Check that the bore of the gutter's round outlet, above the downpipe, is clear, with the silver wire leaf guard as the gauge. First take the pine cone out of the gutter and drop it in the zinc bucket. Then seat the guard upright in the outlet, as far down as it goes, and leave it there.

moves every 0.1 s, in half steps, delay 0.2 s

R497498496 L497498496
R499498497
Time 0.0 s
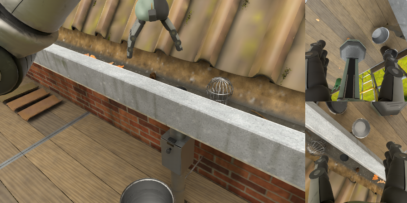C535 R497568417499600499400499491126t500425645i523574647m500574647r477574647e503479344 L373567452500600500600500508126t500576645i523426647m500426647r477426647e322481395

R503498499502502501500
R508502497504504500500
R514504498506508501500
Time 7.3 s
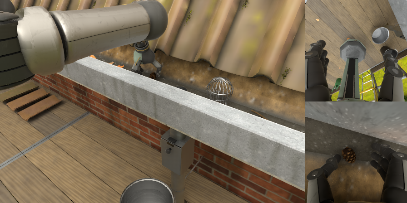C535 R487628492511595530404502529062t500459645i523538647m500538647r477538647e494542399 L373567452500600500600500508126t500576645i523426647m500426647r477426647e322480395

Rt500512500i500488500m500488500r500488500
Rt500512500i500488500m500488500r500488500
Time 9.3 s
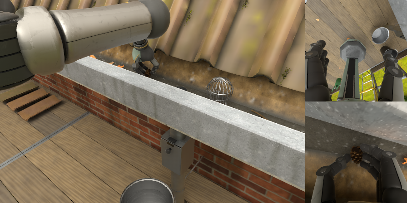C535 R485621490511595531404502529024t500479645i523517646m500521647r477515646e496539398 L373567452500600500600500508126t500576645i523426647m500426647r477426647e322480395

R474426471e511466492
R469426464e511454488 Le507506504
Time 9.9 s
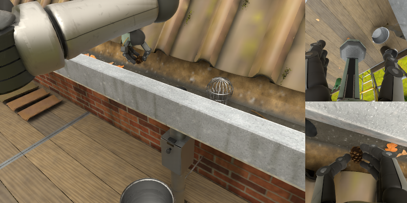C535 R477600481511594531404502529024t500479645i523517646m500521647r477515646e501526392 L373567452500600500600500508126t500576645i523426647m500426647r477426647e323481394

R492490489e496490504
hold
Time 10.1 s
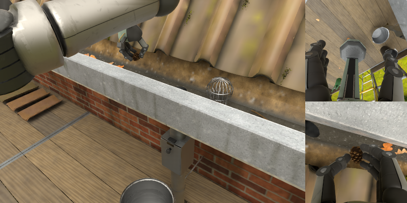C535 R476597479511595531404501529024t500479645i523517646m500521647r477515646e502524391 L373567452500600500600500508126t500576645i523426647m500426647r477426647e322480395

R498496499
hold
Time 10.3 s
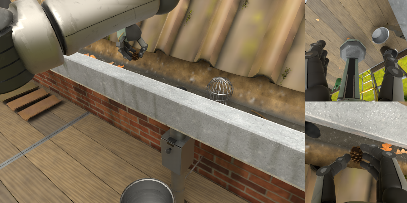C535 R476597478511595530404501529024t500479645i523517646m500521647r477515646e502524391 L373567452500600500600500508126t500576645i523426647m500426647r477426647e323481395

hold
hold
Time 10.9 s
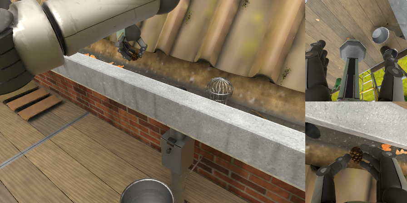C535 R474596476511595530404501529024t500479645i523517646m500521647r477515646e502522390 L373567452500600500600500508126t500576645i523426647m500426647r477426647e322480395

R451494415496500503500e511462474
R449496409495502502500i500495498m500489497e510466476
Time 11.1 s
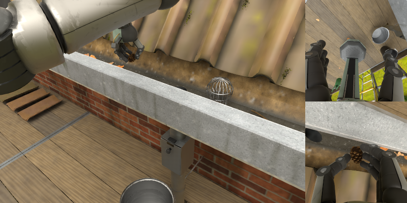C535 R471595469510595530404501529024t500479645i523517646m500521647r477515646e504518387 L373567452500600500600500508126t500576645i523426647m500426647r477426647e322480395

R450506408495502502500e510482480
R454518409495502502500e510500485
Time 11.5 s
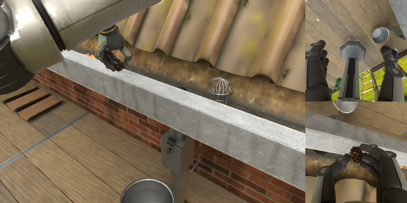C535 R461597449510596527405501531024t500479645i523517646m500521647r477515645e507514382 L373567452500600500600500508126t500576645i523426647m500426647r477426647e323481395

R481574436495500502500
R492586453495502502500
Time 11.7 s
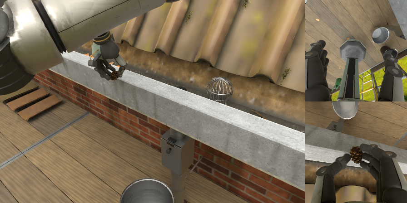C535 R457604441509597525405501531024t500479645i523517646m500521647r477515645e508517381 L373567452500600500600500508126t500576645i523426647m500426647r477426647e323480395

R503596468495502502500
R509600478
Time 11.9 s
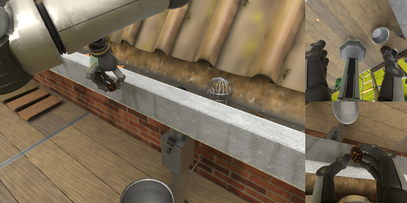C535 R456613435508597523405501531024t500479645i523517646m500521647r477515645e509521381 L373567452500600500600500508126t500576645i523426647m500426647r477426647e323480395

R513600484496500503500
R516600486
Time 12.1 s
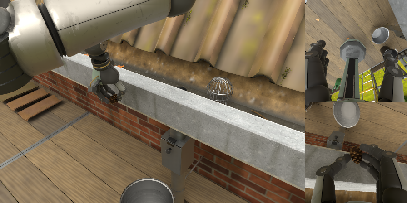C535 R457624433508597521405501532024t500479645i523517646m500521647r477515645e509525382 L373567452500600500600500508126t500576645i523426647m500426647r477426647e323480395

R517598488497502501500e500550504
R515600488497502501500
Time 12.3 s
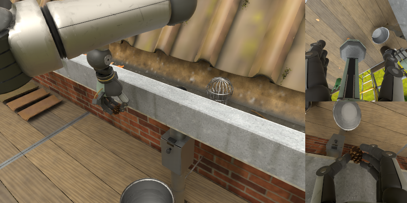C535 R459636432507598520405500532024t500479645i523517646m500521647r477515645e509530382 L373567452500600500600500508126t500576645i523426647m500426647r477426647e322480395

R515598488497500501500
R519598489497500501500e492550507
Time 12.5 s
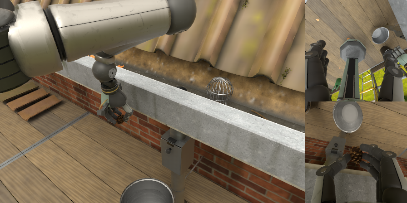C535 R461647431507598518406500533024t500479645i523517646m500521647r477515645e508536383 L373567452500600500600500508126t500576645i523426647m500426647r477426647e322480395

R518598491496500503500
R518598491
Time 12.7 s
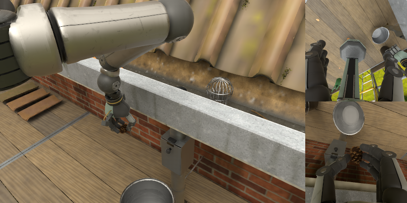C535 R463658430506598516406501533024t500479645i523517646m500521647r477515645e507541384 L373567452500600500600500508126t500576645i523426647m500426647r477426647e322480395

R516598490499502502500
R519598489496502503500
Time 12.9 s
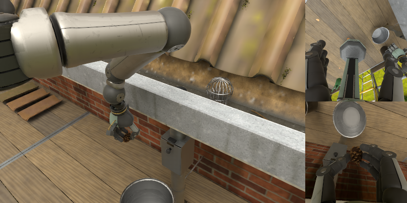C535 R465670429505599515405500533024t500479645i523517646m500521647r477515645e506546385 L373567452500600500600500508126t500576645i523426647m500426647r477426647e323481395

R520600492
R519600494497500501500
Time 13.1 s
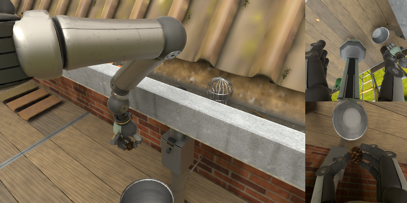C535 R467681428505599513406500534024t500479645i523517646m500521647r477515645e503552387 L373567452500600500600500508126t500576645i523426647m500426647r477426647e323481395

R518598491497500501500
R520596492499502502500
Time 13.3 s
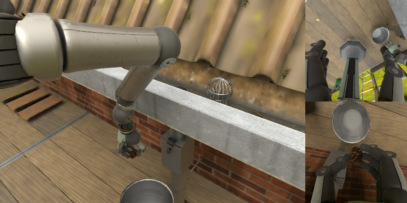C535 R469692427504599512406500534024t500479645i523517646m500521647r477515645e499558389 L373567452500600500600500508126t500576645i523426647m500426647r477426647e323481395

R521598490497502501500
R520596492496500503500
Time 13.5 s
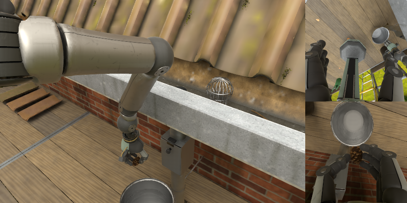C535 R471703427504599511406500534024t500479645i523517646m500521647r477515645e495566390 L373567452500600500600500508126t500576645i523426647m500426647r477426647e323481395

R517590493
R517580493499502502500
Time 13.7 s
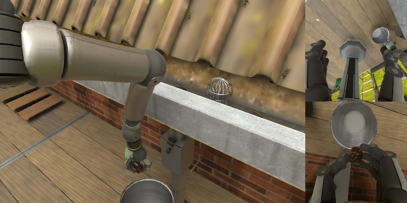C535 R473715426503600509406499534024t500479645i523517646m500521647r477515645e489574390 L373567452500600500600500508126t500576645i523426647m500426647r477426647e323481395

R510556494498502499500
R506530496t500506499i500497499m500492498r500499500
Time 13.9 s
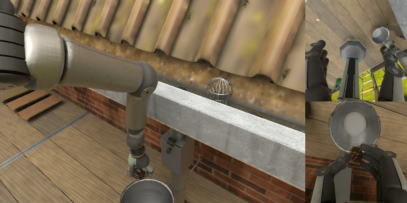C535 R474724425502600508406499535024t500479645i523517646m500521647r477515645e483582389 L373567452500600500600500508126t500576645i523426647m500426647r477426647e323481395

R504512497t500502500i500499500m500497500r500499500
R503504499t500500499i500501500m500501500r500501500
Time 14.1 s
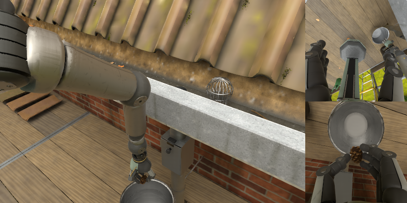C535 R475728425502600508406499535024t500479645i523517646m500521647r477515645e480586389 L373567452500600500600500508126t500576645i523426647m500426647r477426647e323481395

Rt500500499
Rt500500499i500501500m500501500r500502500
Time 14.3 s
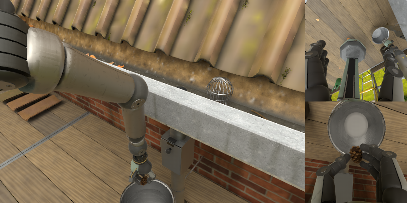C535 R475729425502600508406499535026t500478645i523518646m500521647r477514645e479587388 L373567452500600500600500508126t500576645i523426647m500426647r477426647e323481395

Rt500499500i500501500m500501500r500502500
Rt500497500i500503500m500503500r500504500
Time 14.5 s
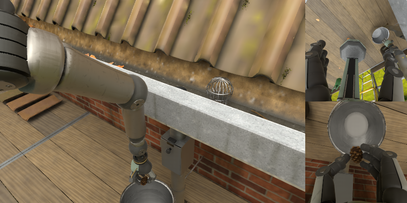C535 R476729425502600508406499535027t500477645i523519646m500522647r477515645e479587388 L373567452500600500600500508126t500576645i523426647m500426647r477426647e323481395

Rt500492500i500508500m500506499r500510500
Rt500491500i500511500m500508499r500513501
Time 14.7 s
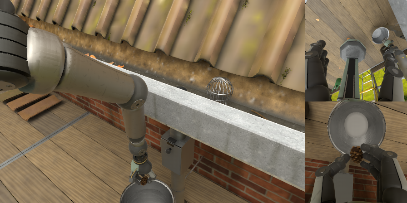C535 R476729425502600508406499535028t500477645i523519646m500523647r477516645e479587388 L373567452500600500600500508126t500576645i523426647m500426647r477426647e323481395

hold
Rm500503500
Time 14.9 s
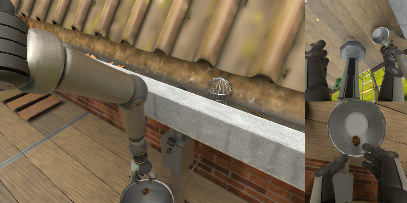C535 R476729425502600508406499535038t500471645i523525646m500527647r477524646e479587388 L373567452500600500600500508126t500576645i523426647m500426647r477426647e323481395

hold
hold
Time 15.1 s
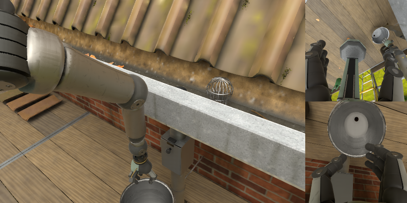C535 R476729425502600508406499535044t500469645i523529646m500530646r477528646e479587388 L373567452500600500600500508126t500576645i523426647m500426647r477426647e323481395

Rr500501500
hold
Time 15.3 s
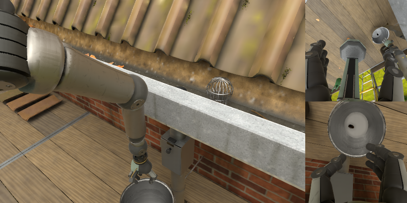C535 R476729425502600508406499535045t500468645i523530646m500530646r477530646e479587388 L373567452500600500600500508126t500576645i523426647m500426647r477426647e323481395

hold
hold
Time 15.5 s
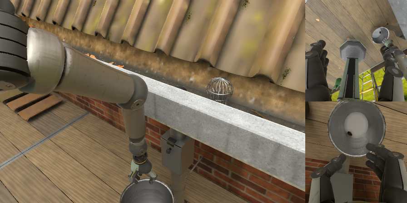C535 R476729425502600508406499535045t500468645i523530646m500530646r477530646e479587388 L373567452500600500600500508126t500576645i523426647m500426647r477426647e323481395

hold
hold
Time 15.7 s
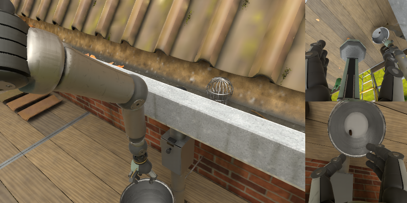C535 R476729425502600508406499535045t500468645i523530646m500530646r477530646e479587388 L373567452500600500600500508126t500576645i523426647m500426647r477426647e323481395

hold
hold
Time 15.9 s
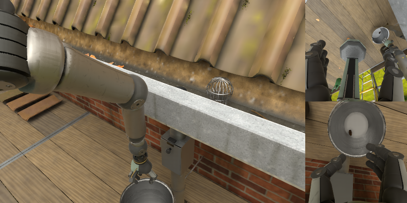C535 R476729425502600508406499535045t500468645i523530646m500530646r477530646e479587388 L373567452500600500600500508126t500576645i523426647m500426647r477426647e323481395

hold
R502484496t500496500i500504500m500504500r500504500
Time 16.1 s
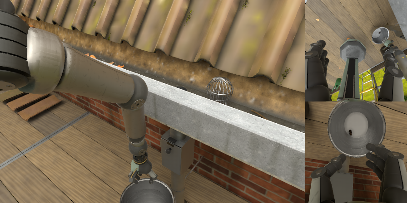C535 R476729425502600508406499535045t500468645i523530646m500530646r477530646e479587388 L373567452500600500600500508126t500576645i523426647m500426647r477426647e323481395

R506468492t500493500i500508500m500508500r500508500
R513442488503500499500t500490500i500510500m500511500r500511500
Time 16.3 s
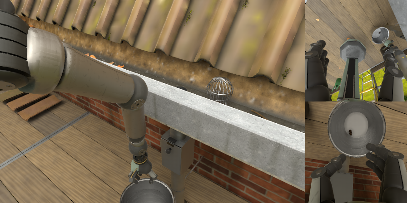C535 R476728425502600508406499535046t500467645i523531646m500531646r477531646e480586389 L373567452500600500600500508126t500576645i523426647m500426647r477426647e323481395

R515420483504502500500t500488500i500512500m500511500r500512500e570428495
R519404480505502498500t500488500i500512500m500511500r500512500
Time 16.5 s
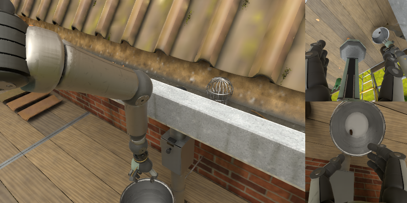C535 R477722424503600509406500535057t500462645i523537646m500537647r477537646e487580388 L373567452500600500600500508126t500576645i523426647m500426647r477426647e323481395

R520398479t500487500i500512500m500512500r500512500
R520394479504500497500t500487500i500512500m500512500r500512500
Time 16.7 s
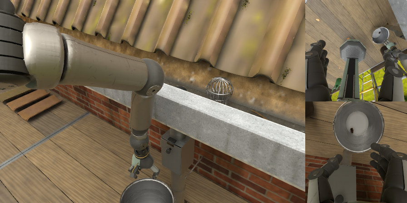C535 R480712422504599511407499536070t500456645i523544646m500543647r477544647e495571386 L373567452500600500600500508126t500576645i523426647m500426647r477426647e323481395

R521394477505502498500t500487500i500512500m500512500r500511500
R521396477505502498500t500487500i500511500m500512500r500511500
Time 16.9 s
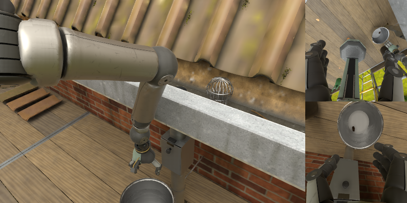C535 R482701420504599512407500536085t500448645i523551646m500551647r477551647e503562382 L373567452500600500600500508126t500576645i523426647m500426647r477426647e323481395

R522394478t500489500i500508500r500508500e549430442
R522394478504502497500t500493500
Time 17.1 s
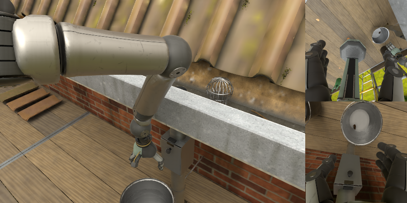C535 R484689417505599515407499537099t500441645i523558647m500558647r477558647e510554375 L373567452500600500600500508126t500576645i523426647m500426647r477426647e323481395

R520396479504502497500t500497500
R520394479504502497500
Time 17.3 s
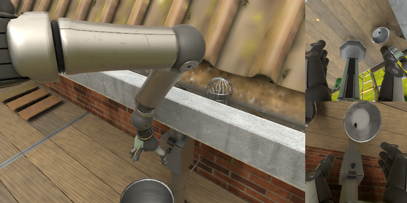C535 R487678415506599516407499537109t500436645i523562647m500562647r477562647e515546368 L373567452500600500600500508126t500576645i523426647m500426647r477426647e323481395

R519394480504502497500
R519394480504502497500
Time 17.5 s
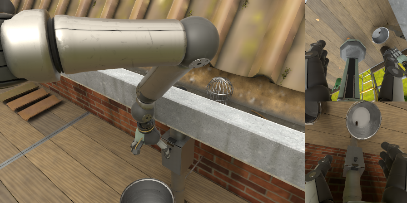C535 R489669413507598517407500538110t500435645i523562647m500563647r477562647e517544363 L373567452500600500600500508126t500576645i523426647m500426647r477426647e322481395

R518394482504502497500
R515392483504502497500
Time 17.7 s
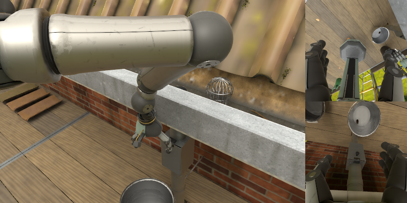C535 R491658411507598519408500538110t500435645i523562647m500563647r477562647e520539353 L373567452500600500600500508126t500576645i523426647m500426647r477426647e322481395

R514392485504502497500e503488428
R513392487504502497500e500496437
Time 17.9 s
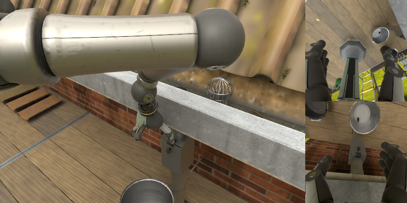C535 R493643409509597521408500539110t500435645i523562647m500563647r477562647e522535339 L373567452500600500600500508126t500576645i523426647m500426647r477426647e323481395

R513392488503502499500e498500447
R514392489504502497500e496496460
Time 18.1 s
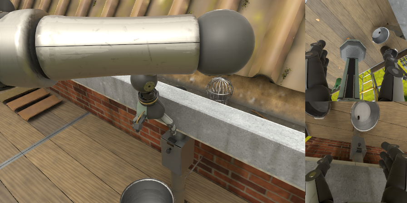C535 R494632408509597523408500539110t500435645i523562647m500563647r477562647e522534331 L373567452500600500600500508126t500576645i523426647m500426647r477426647e323481395

R521392495504502497500e497484467 Le504502502
R532396498504502497500e496470473 Le502502501
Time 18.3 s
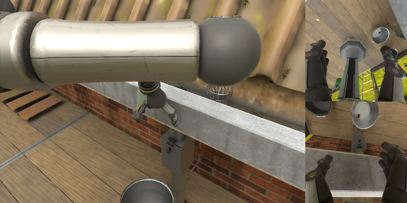C535 R496620407510596525408500540110t500435645i523562647m500563647r477562647e522534326 L373567452500600500600500508126t500576645i523426647m500426647r477426647e323481395

R546402506506502496500e493460479
R563418516506502496500e494460486
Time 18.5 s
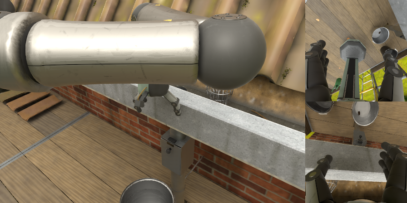C535 R500609407511596527408500540110t500435645i523562647m500563647r477562647e521531322 L373567452500600500600500508126t500576645i523426647m500426647r477426647e322481395

R579434524505502498500e494454490
R588456531504502497500e496452500
